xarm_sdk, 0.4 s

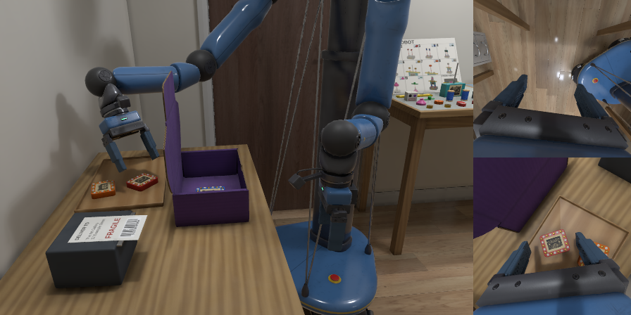R 675 -124 872, -5 53 -85, 100 9 0, 90. L 454 311 750, 3 0 -100, -72 -69 -2, 94. Base. Camera 1060 646 1211, -64 -67 -38, -72 70 -3
right.set_servo_cartesian([674.8, -123.6, 872.0, -179.7, -32.0, 95.2])
right.set_gripper_position(810)
left.set_servo_cartesian([453.5, 310.8, 749.7, -178.6, -1.4, -46.2])
left.set_gripper_position(850)
base.move(0.0, 0.0, 0.0)

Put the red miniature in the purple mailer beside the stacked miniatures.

right.set_servo_cartesian([674.2, -117.1, 844.5, -179.9, -31.9, 95.2])
left.set_servo_cartesian([453.3, 310.8, 749.9, -178.6, -1.4, -46.2])
